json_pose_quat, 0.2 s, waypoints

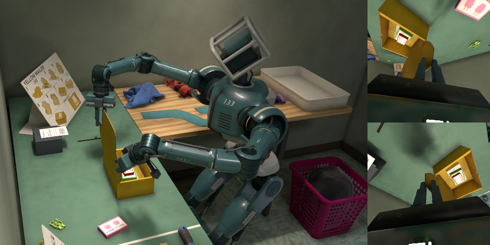R 574 -179 187, 9 18 -98, -87 49 1, 14. L 591 145 183, 22 -60 -77, 93 36 -2, 15. Base. Camera 961 1213 991, -43 -77 -48, -89 44 9
{"right": {"position": [0.574, -0.179, 0.187], "rotation": [0.084, -0.499, 0.860, 0.057], "gripper": 0.014}, "left": {"position": [0.591, 0.145, 0.183], "rotation": [0.276, 0.528, 0.778, -0.201], "gripper": 0.015}, "base": [0.000, 0.000, 0.000]}

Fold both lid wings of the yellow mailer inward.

{"right": {"position": [0.572, -0.178, 0.184], "rotation": [0.084, -0.501, 0.860, 0.057], "gripper": 0.011}, "left": {"position": [0.590, 0.146, 0.180], "gripper": 0.011}}
